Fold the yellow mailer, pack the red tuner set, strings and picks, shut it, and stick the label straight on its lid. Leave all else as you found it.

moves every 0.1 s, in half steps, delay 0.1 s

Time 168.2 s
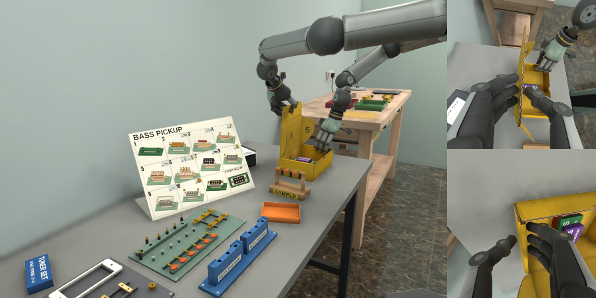C518 R610615583470595501441482421015t500483645i523515646m500516646r477515647e690507613 L566566566544574551580494440009t500514644i523487646m500488646r477488646e569497462

Rt500504500i500495500m500495500r500501500 Lt500495500i500504500m500505500r500505500
Rt500504500i500495500m500495500 Lt500494500i500505500m500505500r500506500
Rt500504500i500499500m500500499 Lt500494500m500505500
Rt500506497i500496498m500496498r500496499 Lt500500499i500504501m500501500r500500499
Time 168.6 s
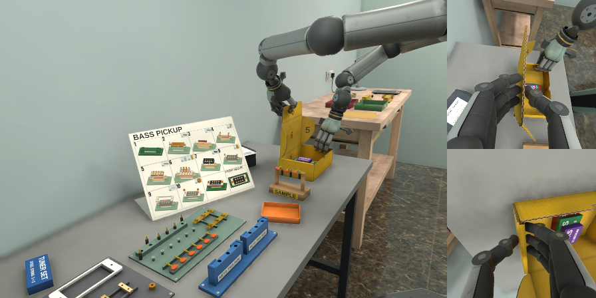C518 R610615583470595501441482421007t500487645i523511647m500512647r477515647e690507613 L566566566544574551580494440001t500511645i523491646m500492647r477491647e569497462

Rt500514493i500492496m500492496r500492497 Lt500494497i500501499m500503498r500504498
Rt500519489i500488494m500487495r500489495 Lt500486493i500505497m500507496r500509496
Rt500518490r500490496 Lt500479489i500508495m500511495r500513495
Lt500479488m500511495
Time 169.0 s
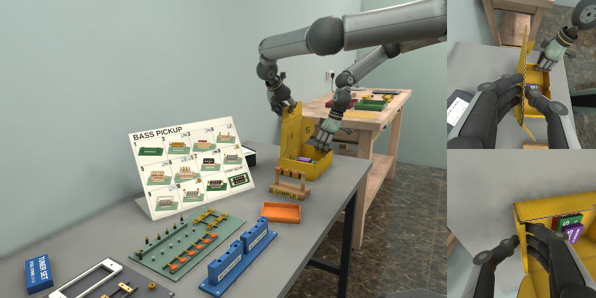C518 R610615583470595501441482421004t500489644i523510646m500512646r477513646e690507613 L566566566544574551580494440000t500510645i523494646m500493646r477492647e569497462

Ri500489496 Li500508496r500512495
Lt500480489
Lm500511495
hold
L503498498501500502500
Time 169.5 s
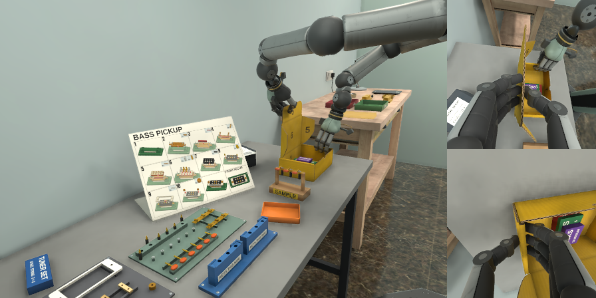C518 R610615583470595501441482421004t500489644i523510646m500511646r477513646e690507613 L566566566544574551580494440000t500509645i523494646m500493646r477493647e569497462

R503498500 L508498497506500508500
R504498502 L514500495512500516500
R507496503 L521504492521502529500
R509498506 L527506490531502540500
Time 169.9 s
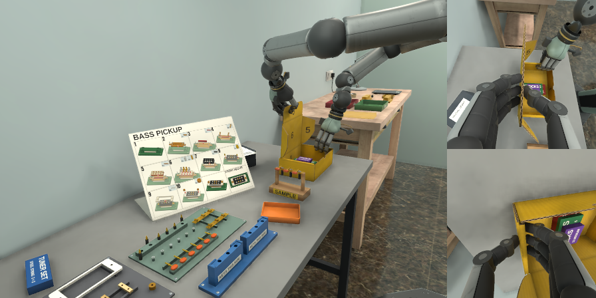C518 R610615584470595501441482421004t500489644i523510646m500511646r477513646e690507613 L567566566537574556580506440000t500508645i523493646m500493646r477494647e568498457

R510498507500502500500 L533508491535500546500e498534415
R513498511 L537512493538500549500i500512495r500509496e504534423
R514498512500502500500 L535516497537500548500
R515498514 L532518500537500548500t500481490i500515494m500512495r500507496
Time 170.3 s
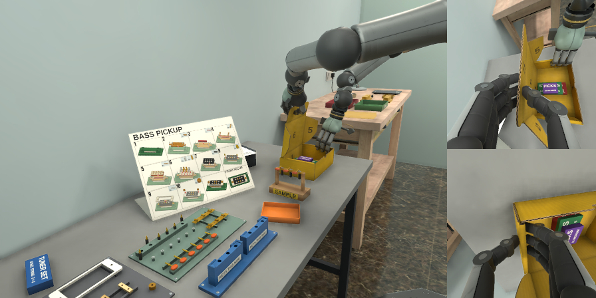C518 R612615586470596501440482422004t500489644i523510646m500511646r477512646e692507613 L574566565513565575570547446000t500508644i523490647m500493646r477496646e567505438

R516498516500502500500 L531524505538502549500
R517498517 L530528508539504551500
R519498516500502500500 L527534507537502552500t500482491i500519492m500513494r500506497e528568487
R518498514500502500500 L523536508537502552500e531572502
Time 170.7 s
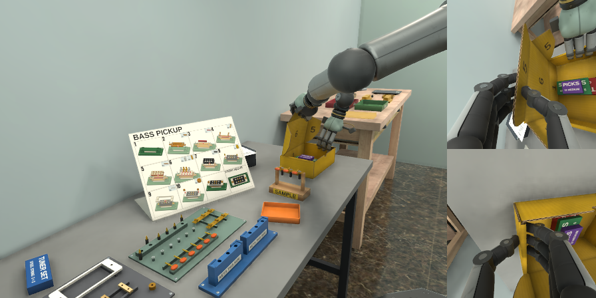C518 R615615589470595502439482423004t500489644i523511647m500511646r477512646e695507615 L580569567495542591546581465000t500507644i523488647m500492647r477496646e572516429

R518498514500502500500i500487494r500492497 L521540512538502554500e537580518
R516498516500502500500 L517540513540500555500e544582530
R513498511 L514538510540500553500t500483491i500516493r500509496e545578539
R510498507 L509534506538500549500
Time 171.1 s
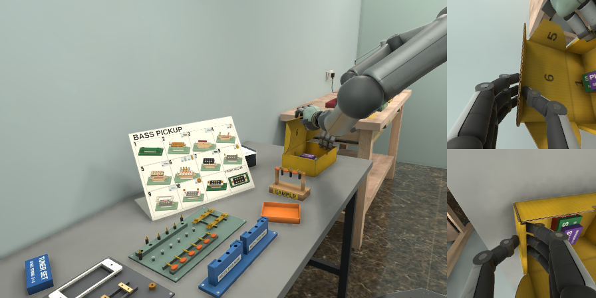C518 R618615593470595502437482424004t500489644i523510646m500511646r477512646e699506616 L584574570485510598511599492000t500507644i523491646m500492647r477494647e579532431

L502532503536500550500
L500530503538498549500
L497528502537498548500
L495526503534498544500
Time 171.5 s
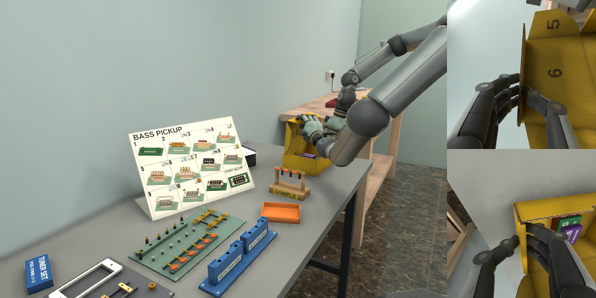C518 R619615593470595502437482424004t500489644i523510646m500511646r477512646e700506616 L584579571488477596477595520000t500507644i523491646m500493647r477494646e590547441

L497520502527498535500
L500516500517498524500
L502508499509500513500
L500504497
